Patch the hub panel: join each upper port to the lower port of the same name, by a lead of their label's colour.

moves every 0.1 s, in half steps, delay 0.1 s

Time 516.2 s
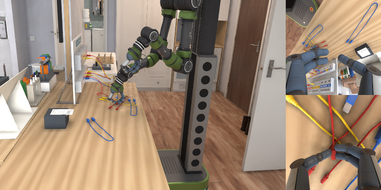C518 R465654668500600506589497546006t500488630i512511631m488511631e537574734 L486582597475594523432500427021t500519630i512481631m488481631e567577644

R503502502t500503498i500499499m500497498
Rt500505497i500498498m500496498
R502496501t500505498
R502488501
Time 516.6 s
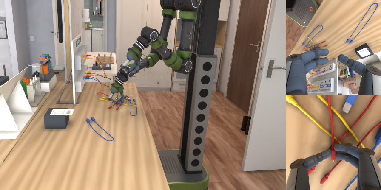C518 R465655668500600507589497546005t500488629i512510630m488511631e537574734 L486582597475594523432500427021t500519630i512481631m488481631e567577644

R502478501
R502470501
R502464501t500504498m500496498
R501462503
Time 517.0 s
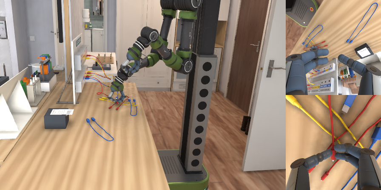C518 R465651668500600506589497546004t500489629i512510630m488511631e537574735 L486582597475594523432500427021t500519630i512481631m488481631e567577644

R502464504
R501468503
R502474501t500505498i500496498m500495498
R502480501
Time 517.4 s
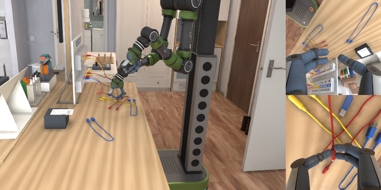C518 R465646668500600506589497546004t500489629i512510630m488511631e538574736 L486582597475594523432500427021t500519630i512481631m488481631e567577644

R502486501
hold
hold
hold
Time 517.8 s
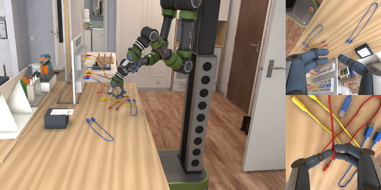C518 R465644668500600507589497546003t500490629i512510631m488511631e538574736 L486582597475594523432500427021t500519630i512481631m488481631e567577644

R481502497500502500500
R460508492496506499500
R442514490489512495500
R435520490483520493500
R437528489478524493500
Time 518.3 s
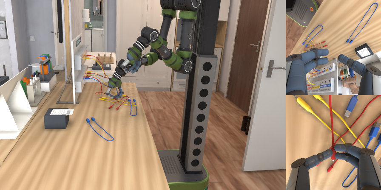C518 R460645667501600505590497544003t500490629i512510631m488511631e535573733 L487582597475594523432500427021t500519630i512481631m488481631e567577644

R443536491478524493500
R463542494
R479540498
R493530500496504499500
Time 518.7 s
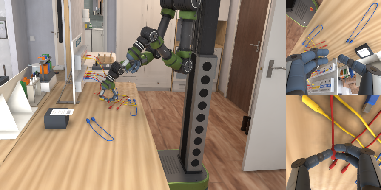C518 R451651665505600494594497533003t500490629i512510631m488511631e527570729 L486582597475594523432500427021t500519630i512481631m488481631e567577644

hold
hold
hold
hold
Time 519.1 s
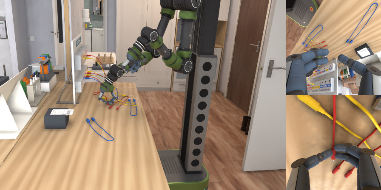C518 R450655665505600492595498532003t500490629i512510631m488511631e525569728 L487582597475594523432500427021t500519630i512481631m488481631e567577644

Rt500503498i500497498m500496497
Rt500501499i500499499m500499499
Rt500499500i500501500m500501500
Rt500498500i500502500m500502500
Rt500496500i500504500m500504500
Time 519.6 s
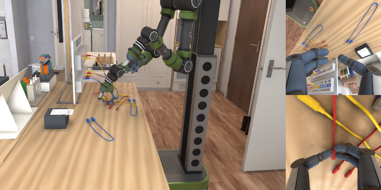C518 R450655665505600492595498532005t500489629i512511630m488512631e525569728 L486582597475594523432500427021t500519630i512481631m488481631e567577644

Rt500495500i500505500m500505500
Rt500494501i500505501m500505500
hold
Ri500502500m500501499
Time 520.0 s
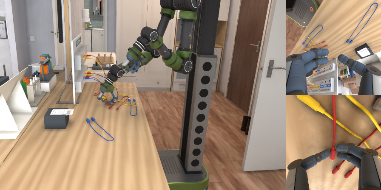C518 R450655665505600492595497532014t500484629i512515630m488516631e525569728 L486582597475594523432500427021t500519630i512481631m488481631e567577644

hold
hold
R502500501
R502504501
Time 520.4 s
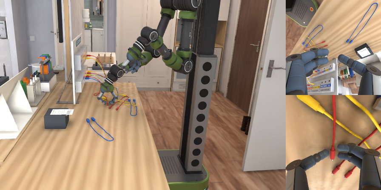C518 R450655665505600492595498532018t500482629i512517631m488517630e525569728 L486582597475594523432500427021t500519630i512481631m488481631e567577644

R501506503
R501506503
hold
hold
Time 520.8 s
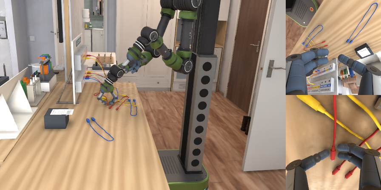C518 R450655665505600492595498532017t500483629i512517631m488517630e525569728 L487582597475594523432500427021t500519630i512481631m488481631e567577644

hold
R503498502500514500500
R504496501500526500500t500498502
R503496499500526500500
R503500499
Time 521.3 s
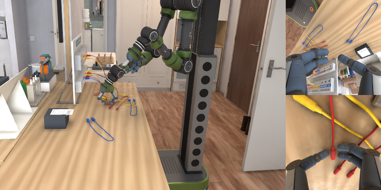C518 R450655665504600491597498525018t500482629i512517630m488517630e525569728 L486582597475594523432500427021t500519630i512481631m488481631e567577644

R503504499
R503506499
hold
hold
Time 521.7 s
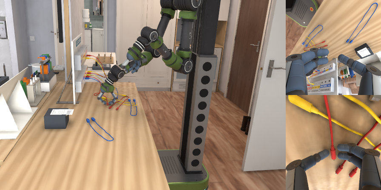C518 R450655664503600491598498519018t500482629i512517630m488517630e525569727 L487582597475594523432500427021t500519630i512481631m488481631e567577644

hold
Rt500503501i500496500m500496500
Rt500504501i500495500m500495500
Rt500504500i500495500
Rt500504500i500495500m500495500
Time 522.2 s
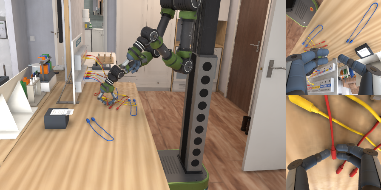C518 R449655664503600491598499519011t500485629i512514631m488513630e525569727 L486582597475594523432500427021t500519630i512481631m488481631e567577644

Rt500504501i500495500m500495500
Rt500499501i500498500m500501500
Rt500501499i500499499m500499499
Rt500503498i500498498m500497498
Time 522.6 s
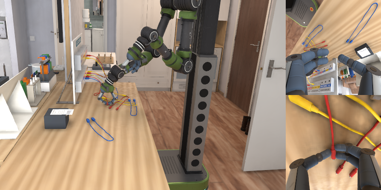C518 R450655664503600491598498519008t500487629i512511631m488512631e525569727 L487582597475594523432500427021t500519630i512481631m488481631e567577644

R503502502t500505498i500497498m500496498
R503494502t500504498
R503484502t500504498m500496498
R503474502i500496498
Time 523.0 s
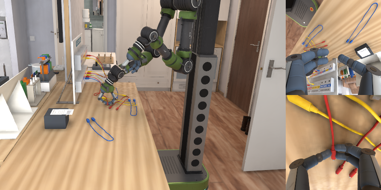C518 R450655664504600491598498519006t500488628i512511630m488511630e525569727 L486582597475594523432500427021t500519630i512481631m488481631e567577644

R502466501
R502464504
R501464503
R501466503
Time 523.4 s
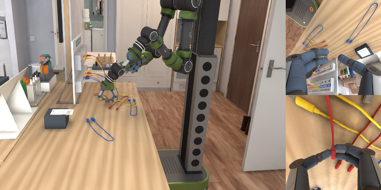C518 R450650664504600491598498519006t500488628i512511630m488511630e526570728 L486582597475594523432500427021t500519630i512481631m488481631e567577644

R500470500
R502476501
R502482501
hold
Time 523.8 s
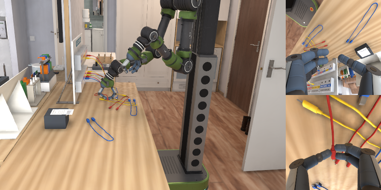C518 R450646664504600491598498519006t500488628i512511630m488511630e527570729 L486582597475594523432500427021t500519630i512481631m488481631e567577644

hold
hold
hold
R508474513500504500500t500507496i500495497m500494497
R517448526500506500500t500508496i500493497m500493497
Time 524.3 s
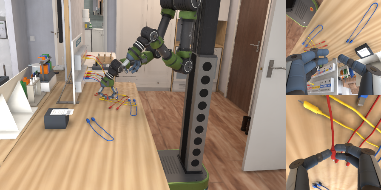C518 R450645664504600491598498519006t500488628i512511630m488511630e528570729 L486582597475594523432500427021t500519630i512481631m488481631e567577644

R526418541500512500500
R531398554500518500500
R536386569500526500500m500493496
R536382584500532500500i500493496
